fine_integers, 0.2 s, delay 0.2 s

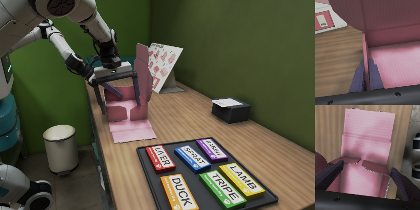R 483 -133 68, 19 -1 -98, -95 24 -18, 128. L 564 96 38, 75 -19 -64, -24 -97 1, 9. Base. Camera 223 -789 358, 51 78 -37, 85 -53 5
48270,-13310,6805,-18372,23588,-1818,12800,56379,9605,3817,27256,-3352,12847,921,0,0,0

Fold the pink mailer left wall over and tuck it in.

48123,-13392,6867,-18638,23950,-1148,12789,56591,9302,3720,27341,-3300,12837,66,3,-27,-9
